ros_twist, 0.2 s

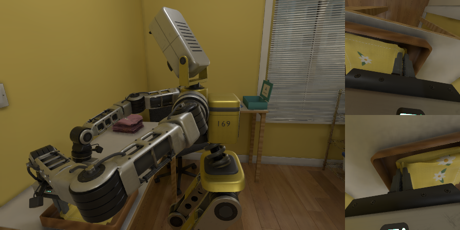R 456 192 838, 7 15 -99, -100 4 -7, 4. L 460 294 838, 6 -16 -99, 100 -3 6, 4. Base. Camera 16 755 1302, 14 -95 -29, -99 -14 -4

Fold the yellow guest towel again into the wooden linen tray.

right_twist: {linear: {x: 0.004, y: 0.002, z: -0.013}, angular: {x: 0.00, y: 0.00, z: 0.00}}
right_gripper: {position: 0.001}
left_twist: {linear: {x: 0.002, y: -0.001, z: -0.010}, angular: {x: 0.00, y: 0.00, z: 0.00}}
left_gripper: {position: 0.005}
cmd_vel: {linear: {x: 0.000, y: 0.000}, angular: {z: 0.00}}
